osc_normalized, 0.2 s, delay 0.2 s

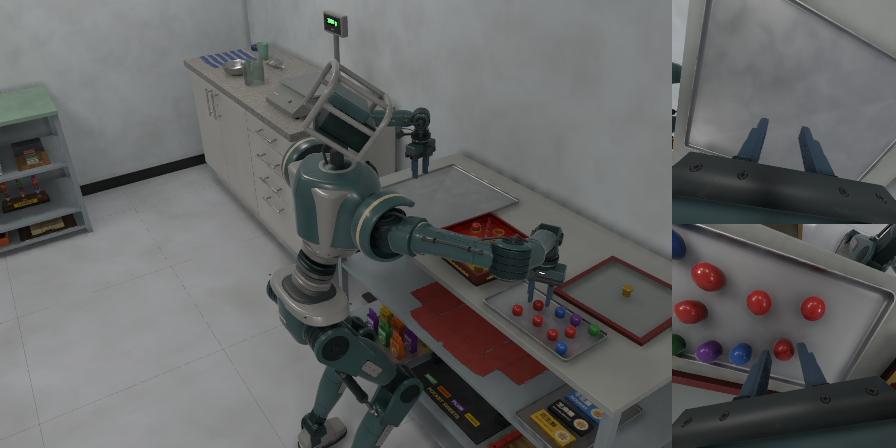R 438 -395 35, 0 -2 -100, -53 85 -2, 36. L 519 280 132, 1 0 -100, 98 20 1, 43. Base. Camera -672 -1299 1118, 40 76 -52, 87 -49 -5

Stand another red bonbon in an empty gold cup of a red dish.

[0.000, 0.000, 0.000, 0.000, 0.000, 0.000, 0.34, 0.000, 0.000, 0.000, 0.000, 0.000, 0.000, 0.22, 0.000, 0.000, 0.000]
